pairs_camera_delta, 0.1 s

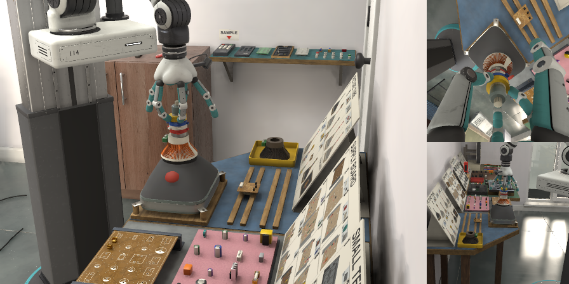R -91 -70 1457, 2 93 37, -30 36 -88, 38, tips 0 -27 146, 89 -29 145, 16 22 146, -16 22 146, -90 -29 145. Base. Camera 710, -2 -93 -37

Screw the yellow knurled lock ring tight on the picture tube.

position x=+0 y=-1 z=-1 rotation rx=+0.6 ry=+23.7 rz=+9.4 grip=-15 thumb thumb_x=+0 thumb_y=+14 thumb_z=-7 index index_x=-1 index_y=+0 index_z=+0 middle middle_x=-10 middle_y=-11 middle_z=-6 ring ring_x=+8 ring_y=-10 ring_z=-6 little little_x=+0 little_y=+0 little_z=+0 | base forward=+0 left=+0 turn_left=+0.0
